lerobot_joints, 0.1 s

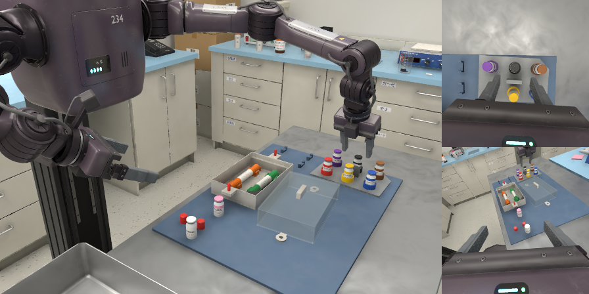R joints -20 59 24 137 -66 20 -121, 352 -143 1072, 19 84 -51, 95 -28 -11, 110. L joints 90 36 -106 49 -80 -9 9, 612 433 944, 3 34 -94, 100 -8 0, 58. Torso joints 779. Base. Camera 868 -600 1420, -52 74 -43, 82 57 0
{"right_j1.pos": -20.0, "right_j2.pos": 59.2, "right_j3.pos": 23.5, "right_j4.pos": 136.7, "right_j5.pos": -66.4, "right_j6.pos": 19.8, "right_j7.pos": -120.7, "right_grip.pos": 100, "left_j1.pos": 89.7, "left_j2.pos": 36.2, "left_j3.pos": -105.9, "left_j4.pos": 48.9, "left_j5.pos": -80.3, "left_j6.pos": -9.4, "left_j7.pos": 9.2, "left_grip.pos": 53, "t1.pos": 778.9, "forward.pos": 0.0, "left.pos": 0.0, "turn_left.pos": 0.0}

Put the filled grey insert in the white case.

{"right_j1.pos": -20.0, "right_j2.pos": 59.1, "right_j3.pos": 23.6, "right_j4.pos": 136.8, "right_j5.pos": -66.5, "right_j6.pos": 19.8, "right_j7.pos": -120.7, "right_grip.pos": 100, "left_j1.pos": 88.8, "left_j2.pos": 34.7, "left_j3.pos": -105.7, "left_j4.pos": 47.2, "left_j5.pos": -80.6, "left_j6.pos": -9.0, "left_j7.pos": 10.6, "left_grip.pos": 53, "t1.pos": 778.9, "forward.pos": 0.1, "left.pos": 0.0, "turn_left.pos": 0.0}
